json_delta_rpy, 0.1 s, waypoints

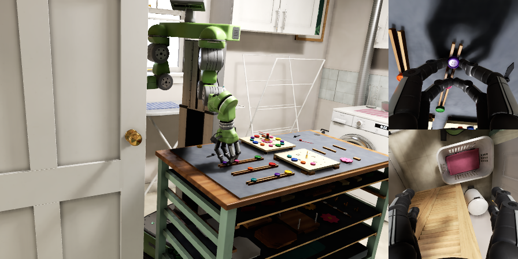R 477 -339 104, 0 0 -100, 49 87 0, 126, tips 18 -74 147, 18 74 147, -18 74 147, -18 -74 147. L 342 530 34, -19 2 -98, -11 -99 0, 15, tips 18 16 146, 18 -16 146, -18 -5 142, -18 7 142. Base. Camera 1425 1238 522, -74 -62 -27, -65 76 6

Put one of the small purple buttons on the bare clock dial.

{"right": {"position": {"x": 0.1, "y": -0.2, "z": -0.2}, "rotation": {"roll": 0.0, "pitch": 0.1, "yaw": 0.4}, "thumb": {"thumb_x": 0.0, "thumb_y": 0.1, "thumb_z": 0.1}, "index": {"index_x": 0.0, "index_y": -0.1, "index_z": 0.0}, "middle": {"middle_x": 0.0, "middle_y": -0.1, "middle_z": 0.0}, "ring": {"ring_x": 0.0, "ring_y": 0.1, "ring_z": 0.0}}, "left": {"position": {"x": -0.1, "y": 0.1, "z": 0.5}, "rotation": {"roll": 0.3, "pitch": 0.3, "yaw": -0.8}, "grip": 0.01, "thumb": {"thumb_x": 0.0, "thumb_y": -11.6, "thumb_z": -4.5}, "index": {"index_x": 0.0, "index_y": 16.7, "index_z": -7.5}, "middle": {"middle_x": 0.0, "middle_y": 7.7, "middle_z": -3.6}, "ring": {"ring_x": 0.0, "ring_y": -7.7, "ring_z": -3.6}}, "base": {"forward": 0.7, "left": -0.6, "turn_left": 0.0}}
